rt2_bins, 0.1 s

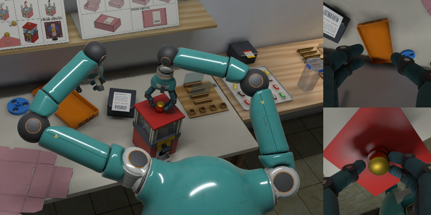R 420 157 258, 0 0 -100, -6 -100 0, 34, tips 0 -26 145, 12 25 146, -12 25 147. L 431 432 295, 30 17 -94, -56 83 -3, 40, tips 0 29 145, 12 -28 146, -12 -28 146. Base. Camera -659 239 1318, 71 -6 -70, 3 -99 12

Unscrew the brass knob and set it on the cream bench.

0 128 128 128 128 128 131 198 128 132 128 128 124 128 128 124 128 128 128 128 128 128 128 173 128 128 128 128 128 128 128 128 128 128 128 128
